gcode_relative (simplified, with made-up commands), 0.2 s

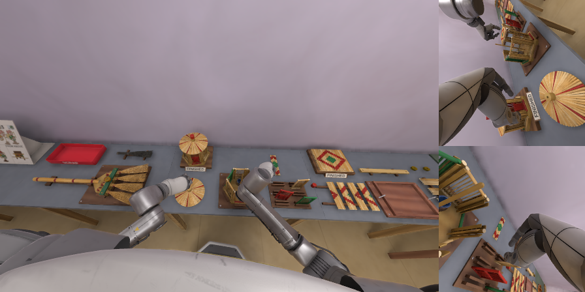R 503 -197 177, 1 -57 -82, 100 -2 2, 7, tips 16 34 134, 16 67 136, 7 47 80, -11 43 71. L 420 241 185, 61 27 -74, -40 92 -1, 25, tips 14 -22 134, 16 -80 135, 7 -47 80, -11 -43 71. Base. Camera 128 12 855, 62 9 -78, 14 -99 0

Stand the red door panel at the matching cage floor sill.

T1 G91 G1 X-14.1 Y-43.1 Z-11.2 A0.0 B0.5 C-2.3 S6.5
T2 G91 G1 X0.0 Y0.0 Z0.0 A0.0 B0.0 C0.0 S25.0
